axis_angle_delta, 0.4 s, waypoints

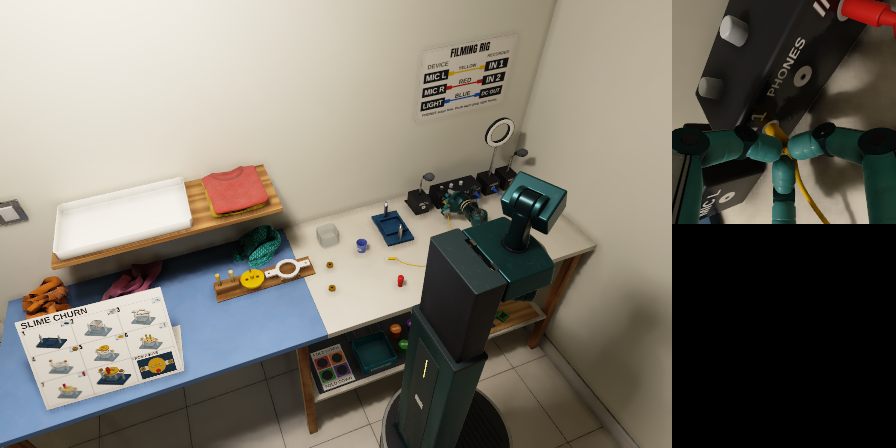R 342 682 841, 2 75 -66, -2 -66 -75, 7, tips 0 -11 135, 11 6 136, -10 6 136. Base. Camera -691 -605 2196, 27 69 -68, 92 -38 -2

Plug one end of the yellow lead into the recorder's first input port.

position: 0.0 -0.9 1.5; rotation: 1.00 0.09 0.00 2.0; gripper: 2.2; thumb: 0.0 -0.8 0.2; index: 0.6 0.3 0.0; middle: -0.7 0.4 0.1
